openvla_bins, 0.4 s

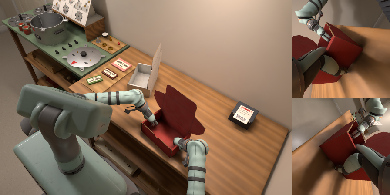R 170 260 1105, 12 51 85, -66 -60 45, 10, tips 11 26 104, 17 46 103, 3 52 104. L 32 147 1199, 18 52 83, -71 -52 48, 9, tips 10 -25 105, 18 -46 103, 4 -48 104. Base. Camera 1005, 4 -67 -75

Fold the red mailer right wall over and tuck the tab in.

129 117 116 126 126 130 102 129 119 128 128 140 129 128 137 128 128 117 117 124 126 128 95 129 139 128 128 117 129 128 118 129 128 128 128
